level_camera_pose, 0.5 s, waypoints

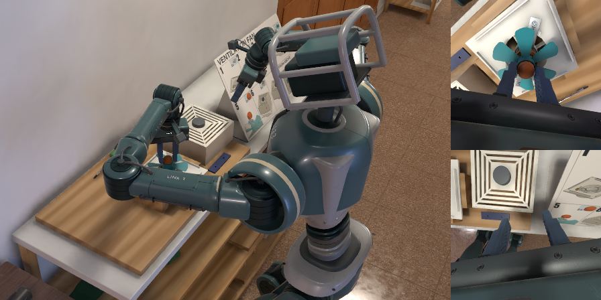R 96 1004 1504, -34 93 9, 25 0 97, 52. L -100 1082 1275, 0 100 1, -97 0 -24, 30. Base. Camera 1220, 4 63 77, 100 -6 0
R524751626466593509525500597052 L475771569500600501403500476030 B500500500

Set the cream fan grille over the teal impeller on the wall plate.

R520752625465593509525500597052 L475767569500600501403500476040
